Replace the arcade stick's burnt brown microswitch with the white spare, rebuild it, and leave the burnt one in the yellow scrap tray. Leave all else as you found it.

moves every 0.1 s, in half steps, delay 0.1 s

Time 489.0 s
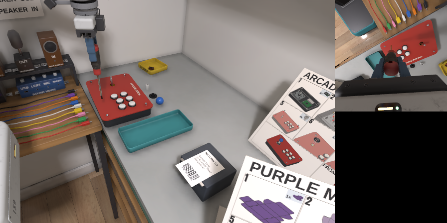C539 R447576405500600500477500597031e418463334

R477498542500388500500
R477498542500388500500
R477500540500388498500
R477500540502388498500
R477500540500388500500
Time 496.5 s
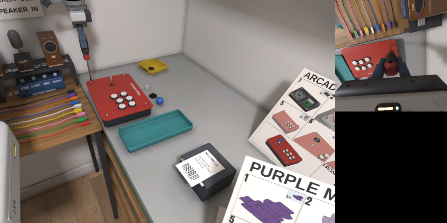C539 R425585448500600500451500587031e412483366

R502498502500384500500
R500498500500384498500
R500500500500384498500
R500500502500384498500
R500498502500384500500
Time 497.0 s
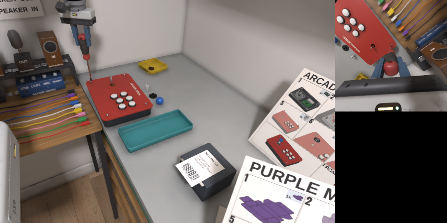C539 R425585448500600500400500497031e412483366

R500498500500384500500
R500500500500386498500
R498500502500384498500
R498500502500384498500
R498498500500384500500
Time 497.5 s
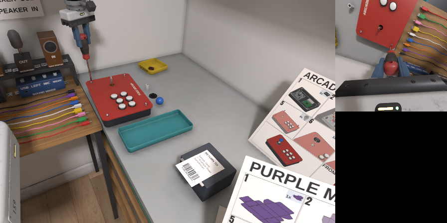C539 R425585449500600500456500410031e412484367

R498500500500392500500
R498506500500432500500
R500512500500484500500
R502510500500544500500
R502504500502590500500
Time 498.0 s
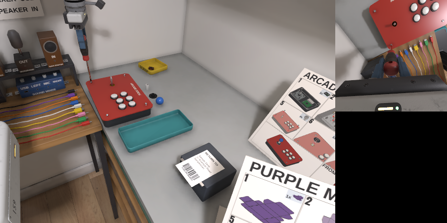C539 R424587449500600499510499401031e412484367

R502502500502612500500
R502502500500616500500
R502502500500616500500
R502502498500616500500
R502502498500616500500
